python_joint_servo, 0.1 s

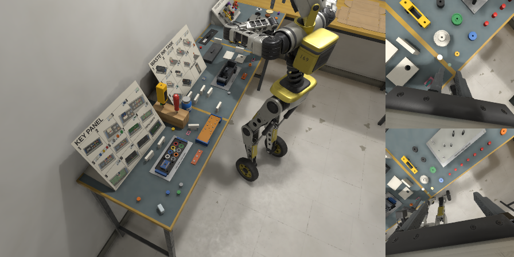R joints 112 64 -92 107 -76 104 -136, 399 -300 1131, 0 0 -100, 0 -100 0, 110. L joints 77 -2 -97 104 57 -81 75, 333 -129 930, 29 -19 -94, -55 -83 0, 27. Torso joints 460. Base. Camera -534 1217 1960, 47 -41 -78, -64 -77 2
right.servo_j([1.950, 1.122, -1.613, 1.871, -1.320, 1.807, -2.366])
right.gripper.move(0.110)
left.servo_j([1.353, -0.040, -1.692, 1.806, 0.995, -1.421, 1.314])
left.gripper.move(0.027)
torso.move(0.460)
base.move(0.000, 0.000, 0.000)

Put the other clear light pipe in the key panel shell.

left.servo_j([1.315, -0.085, -1.703, 1.729, 0.955, -1.449, 1.424])
